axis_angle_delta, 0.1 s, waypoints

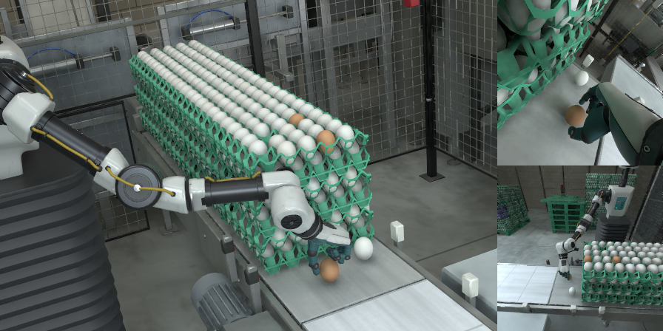R 615 -444 667, -1 10 -99, 99 14 0, 34, tips 15 13 124, 15 80 125, 6 44 74, -10 40 66, -21 39 59. Camera 39 -1681 1516, 30 87 -39, 92 -37 -13

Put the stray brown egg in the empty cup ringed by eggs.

position: 0.0 0.0 0.0; rotation: -0.18 0.42 -0.89 0.6; gripper: 2.8; thumb: 0.0 0.6 0.0; index: 0.0 -0.5 0.0; middle: 0.0 0.0 0.0; ring: 0.0 0.0 0.0; little: 0.0 0.0 0.0
